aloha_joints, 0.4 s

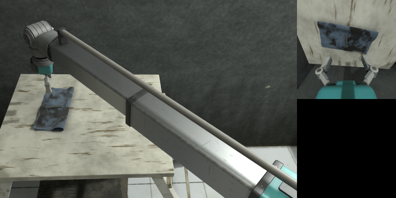R joints -43 293 293 0 -90 124, 834 721 831, 0 -1 -100, -99 -16 0, 70. Torso joints 526. Camera 5 486 1524, 73 -10 -67, -7 -100 6
[-0.745, 0.293, 0.293, -0.004, -1.575, 2.158, 0.99, 0.526]

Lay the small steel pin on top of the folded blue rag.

[-0.744, 0.292, 0.292, -0.004, -1.574, 2.158, 0.99, 0.546]
